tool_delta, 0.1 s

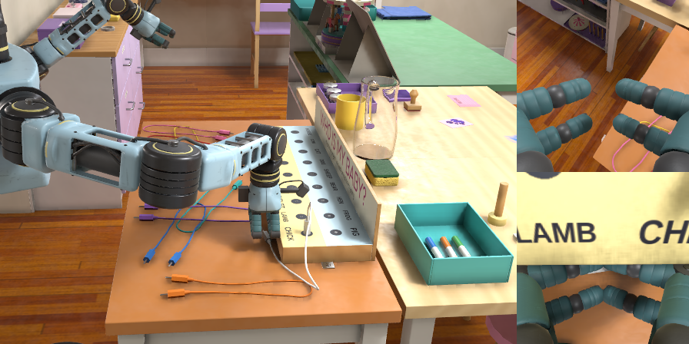R 26 693 1159, 0 100 0, 10 0 -100, 0, tips 19 -6 110, 19 7 110, -19 7 109, -19 -6 109. L -257 458 1890, 59 64 49, 64 0 -77, 18, tips 19 17 109, 19 -17 109, -19 -17 109, -19 17 109. Base. Camera 696, 1 42 91, 100 -2 0

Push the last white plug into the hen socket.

R498500510500500500500t500504497i500494496m500495496r500505496 L500500501500500500500t500500500i500500500m500500500r500500500 B500500500
